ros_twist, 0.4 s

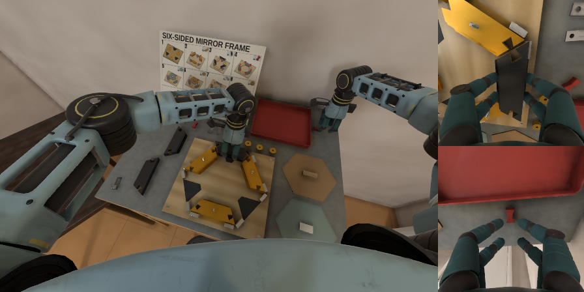R 522 -487 37, -6 -13 -99, 90 -43 0, 22, tips 19 -19 131, 19 19 131, -19 19 131, -19 -19 131. L 430 -82 56, -11 4 -99, 92 -37 -12, 38, tips 19 27 130, 19 -27 130, -19 -27 131, -19 27 131. Base. Head -5 58. Camera 123 -9 588, 53 -5 -85, -9 -100 0

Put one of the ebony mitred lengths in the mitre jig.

right_twist: {linear: {x: -0.001, y: 0.002, z: 0.002}, angular: {x: 0.00, y: 0.00, z: 0.00}}
right_gripper: {position: 0.022}
right_thumb: {thumb_x: 0.000, thumb_y: 0.000, thumb_z: 0.000}
right_index: {index_x: 0.000, index_y: 0.000, index_z: 0.000}
right_middle: {middle_x: 0.000, middle_y: 0.000, middle_z: 0.000}
right_ring: {ring_x: 0.000, ring_y: 0.000, ring_z: 0.000}
left_twist: {linear: {x: -0.001, y: 0.004, z: 0.000}, angular: {x: 0.00, y: 0.00, z: 0.00}}
left_gripper: {position: 0.023}
left_thumb: {thumb_x: 0.000, thumb_y: 0.000, thumb_z: 0.000}
left_index: {index_x: 0.000, index_y: 0.000, index_z: 0.000}
left_middle: {middle_x: 0.000, middle_y: 0.000, middle_z: 0.000}
left_ring: {ring_x: 0.000, ring_y: 0.000, ring_z: 0.000}
cmd_vel: {linear: {x: 0.000, y: 0.000}, angular: {z: 0.000}}
head: {pan: 0.00, tilt: 0.00}
